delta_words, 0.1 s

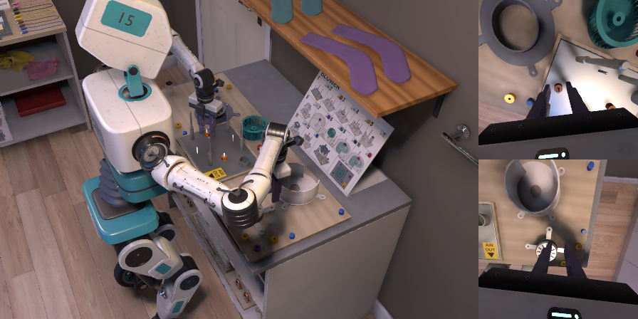R 113 1197 1094, 0 100 0, 39 0 -92, 31. L -124 1301 1525, 0 100 0, 85 0 -53, 41. Base. Camera 2142, 0 69 72, 100 0 0

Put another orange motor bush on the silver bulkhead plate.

R right 0 L up 25 away 3 B500500500
